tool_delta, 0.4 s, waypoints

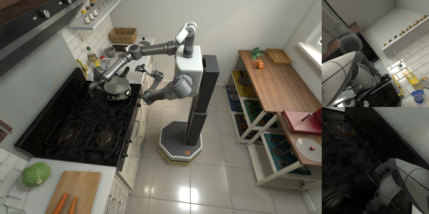R -570 930 928, 14 99 3, -97 14 -18, 101, tips 10 -5 133, 25 112 135, 6 113 135, -11 113 131. L -247 871 1209, -96 26 14, 26 97 -3, 0, tips 18 -44 133, 25 -55 136, 7 -53 135, -12 -55 131. Base. Camera 1935, -1 77 64, 100 1 0

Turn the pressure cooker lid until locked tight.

R500499501500500500502t499492498i500500500m500500500r500500500 L500500500500500500500t501499499i500502499m500500500 B500500500
